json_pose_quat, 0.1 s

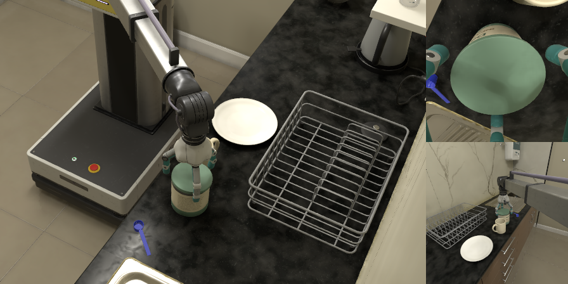R 563 669 109, 1 0 -100, -16 99 0, 119, tips 0 -67 147, 58 34 146, -58 34 147. Camera 1471 1120 1344, -62 -27 -73, -46 88 6
{"arm": {"position": [0.563, 0.669, 0.109], "rotation": [0.003, -0.082, 0.997, 0.000], "gripper": 0.119, "thumb": [0.000, -0.067, 0.147], "index": [0.058, 0.034, 0.146], "middle": [-0.058, 0.034, 0.147]}}

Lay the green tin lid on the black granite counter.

{"arm": {"position": [0.563, 0.669, 0.113], "thumb": [0.000, -0.068, 0.147], "index": [0.059, 0.034, 0.146]}}
